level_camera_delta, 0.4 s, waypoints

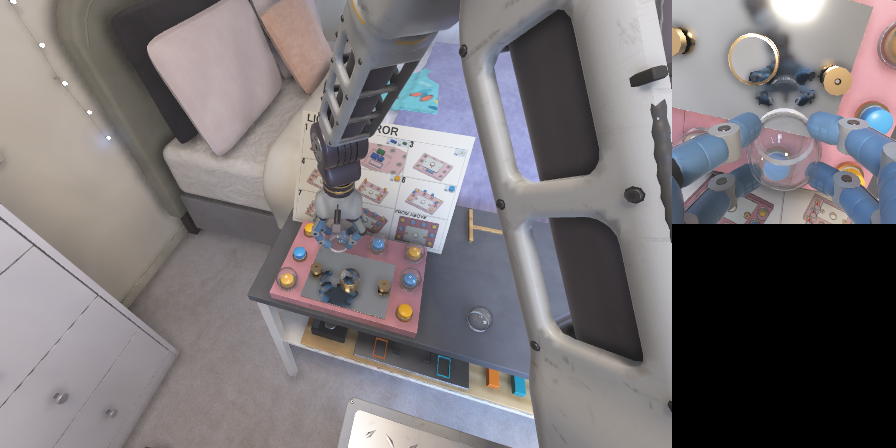R 6 544 421, 1 100 0, -100 1 3, 28, tips 19 -21 146, 18 23 146, -18 22 146, -18 -22 146. Base. Camera 672, 0 76 64, 100 0 0

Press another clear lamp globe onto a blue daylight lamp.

R411529515500500501485t499513495i500479492m500481493r500521492 B500500500
